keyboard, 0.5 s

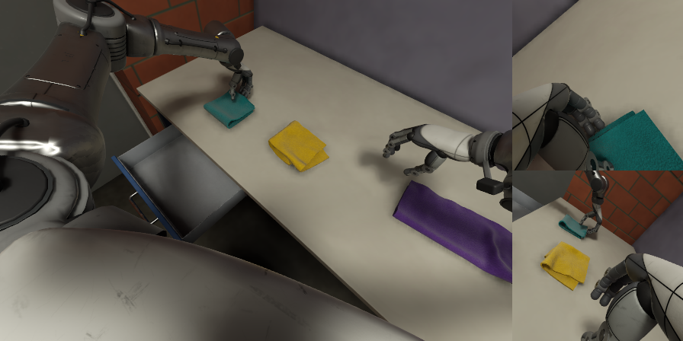R 358 444 301, -9 99 13, -53 -16 83, 45, tips 14 20 134, 25 81 135, 6 81 135, -12 82 131. L -67 565 703, -19 96 -19, -68 -27 -68, 45, tips 14 -20 134, 25 -81 136, 6 -82 135, -11 -82 132. Base. Head 22 58. Camera 1431, 0 85 53, 100 0 0

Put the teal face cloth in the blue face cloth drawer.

L> d4 r21 w5 i2 l2 z4 thumb 0 1 0 index 0 -1 0 middle 0 -1 0 ring 0 -2 0
